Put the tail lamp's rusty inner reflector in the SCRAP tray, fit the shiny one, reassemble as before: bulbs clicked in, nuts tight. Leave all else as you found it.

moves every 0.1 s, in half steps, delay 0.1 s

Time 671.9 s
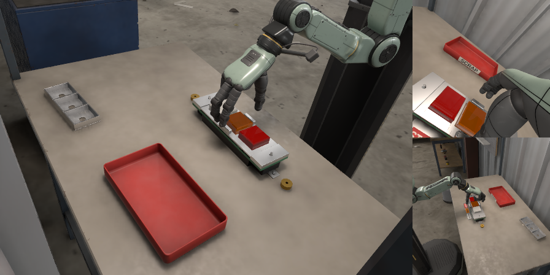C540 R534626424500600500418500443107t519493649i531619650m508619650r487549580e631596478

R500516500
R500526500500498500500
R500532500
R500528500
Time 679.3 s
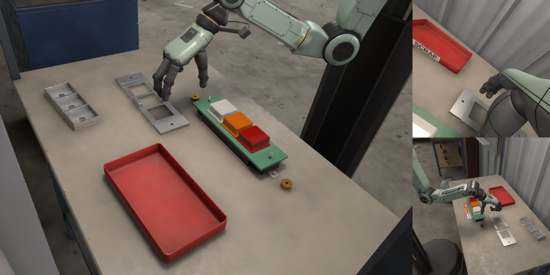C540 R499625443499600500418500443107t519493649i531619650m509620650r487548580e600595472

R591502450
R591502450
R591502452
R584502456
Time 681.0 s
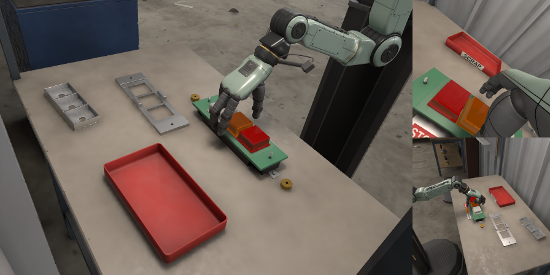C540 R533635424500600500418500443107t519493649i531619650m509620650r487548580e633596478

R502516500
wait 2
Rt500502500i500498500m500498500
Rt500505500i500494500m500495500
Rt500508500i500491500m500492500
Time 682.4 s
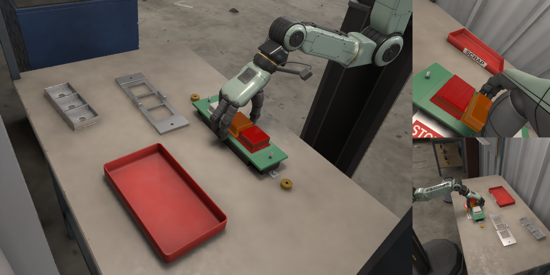C540 R534638424500600500418500443087t519503649i531609650m508610650r487548576e633596479

R498476500i500489500r500500497
R500472500r500501497
R500466500r500501497
R494462503
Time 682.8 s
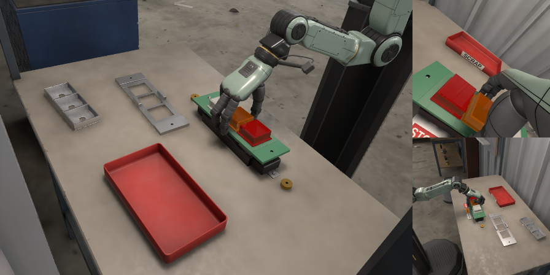C540 R533632424500600500418500443087t520503649i531609650m509609650r487549572e632596478

R470466515r500501497
R445474529
R430486538
R424494541r500501498
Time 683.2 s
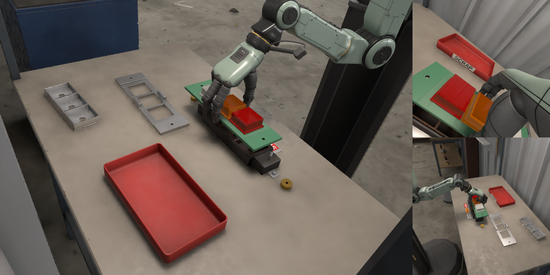C540 R525626429500600500418500443087t520503649i531609650m509609650r487550569e626597475

R422498541
R422498541
R422498543
R424498543
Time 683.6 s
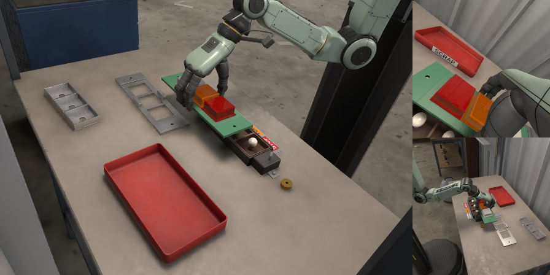C540 R506626439501600500418500443087t520503649i531609650m509609650r487551567e608596471

R424498543
R424498541
R424498541
R424498541
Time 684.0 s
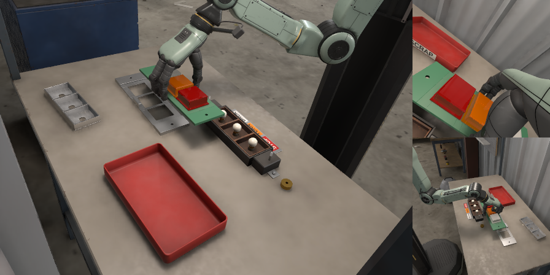C540 R489626448501600500418501443087t520503649i531609650m509609650r487551567e593593472

R424500541
R428504540
R445520531
R464534519
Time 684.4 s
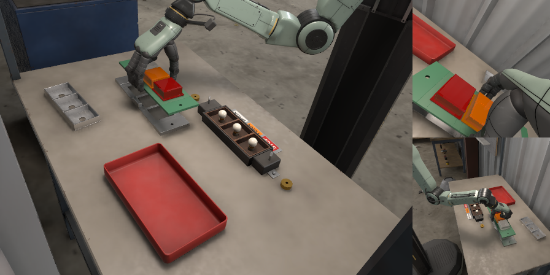C540 R473629456501600500418501443087t520503649i531609650m509609650r487551567e579588475

R485538509
R498530502
R502516498
hold
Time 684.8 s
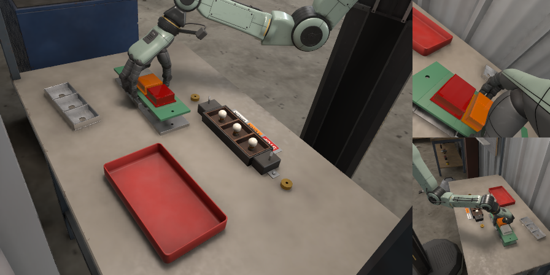C540 R471635457500600500418500443087t520503649i531609650m509609650r487551567e578588475

hold
hold
R502506500
R502514500
R502520500
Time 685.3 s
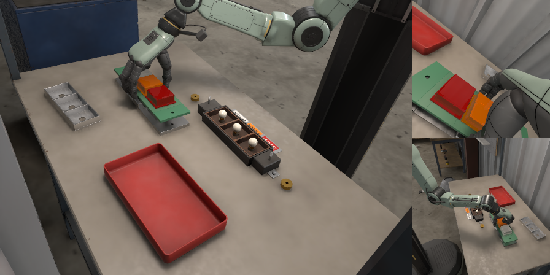C540 R471636457500600500418500443087t520503649i531609650m509609650r487551567e579588475

R500520500
R500516500
R500510500
hold
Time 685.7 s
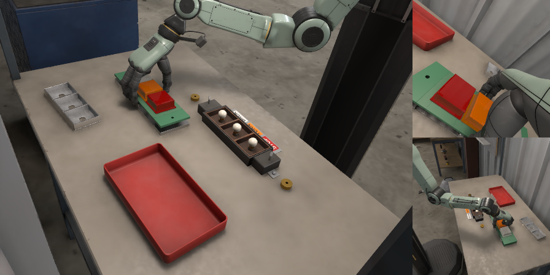C540 R471640457500600500418500443087t520503649i531609650m509609650r487551567e579588475

hold
R502500500t501515501i499492501m499493500
Rt500505500i500497500m500498500
R500500500t500499500i500501500m500501500
hold
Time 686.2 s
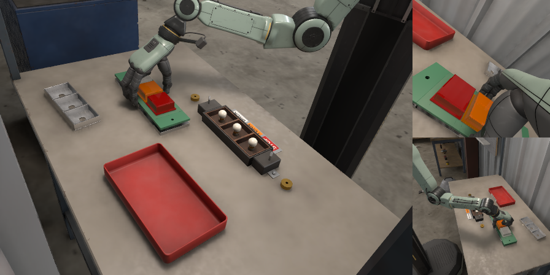C540 R471641457500600500418500443090t519501649i531610650m509610650r487551567e579588475

Ri500501500m500501500
Rt500499500i500501500m500501500
Rt500498500i500503500m500503500
Rt500493500i500507500m500506500r500499504
Rt500494500m500506500r500497507
Rt500497500r500498509
R500498500r500499507
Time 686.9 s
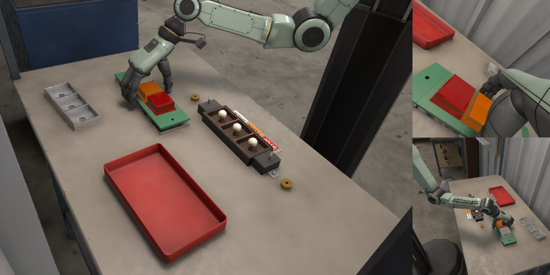C540 R471641457500600500418500443103t519495649i531617650m509616650r487550571e579588475

R500490500r500500505
R500480500r500500503
R500464500
R502452500
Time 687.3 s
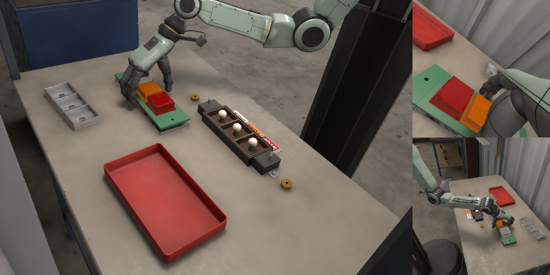C540 R471638457500600500418500443104t519495649i531618650m509618650r487549579e579588475

R500458500
R500474500
R500486500
hold
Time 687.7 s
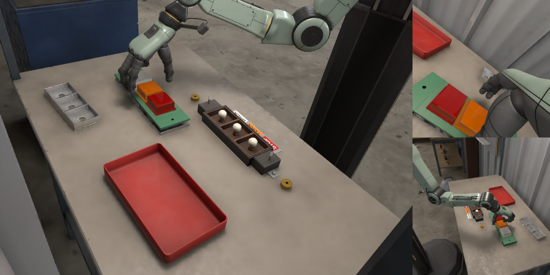C540 R471630457500600500418500443104t519495649i531618650m509618650r487549579e578588475

hold
hold
R508492497t500503500i500495500m499496500
R519486492t500507500i500492500m499493500
